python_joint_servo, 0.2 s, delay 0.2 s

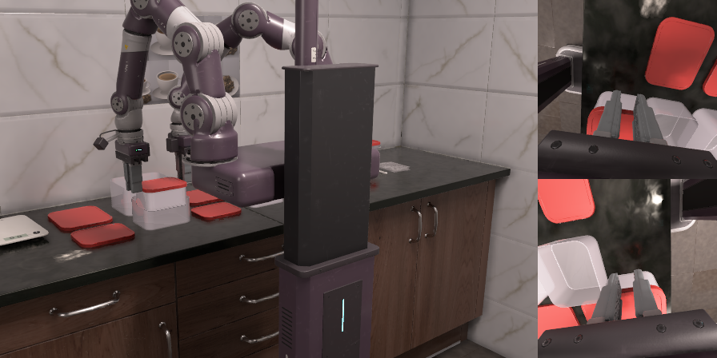R joints -51 24 30 90 0 37 -40, 309 124 1012, -1 -1 -100, -100 -2 1, 21. L joints 20 9 29 124 5 17 -114, 310 276 1009, 0 -3 -100, 100 1 0, 20. Torso joints 801. Base. Camera -1079 870 1411, 78 -58 -25, -60 -80 0
right.servo_j([-0.895, 0.415, 0.532, 1.564, 0.007, 0.642, -0.697])
right.gripper.move(0.021)
left.servo_j([0.354, 0.164, 0.515, 2.170, 0.084, 0.297, -1.996])
left.gripper.move(0.020)
torso.move(0.801)
base.move(0.000, 0.000, 0.000)

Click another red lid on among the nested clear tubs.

right.servo_j([-0.661, 0.249, 0.591, 1.744, 0.019, 0.553, -0.943])
right.gripper.move(0.020)
left.servo_j([-0.029, 0.182, 0.474, 2.150, 0.184, 0.338, -1.704])
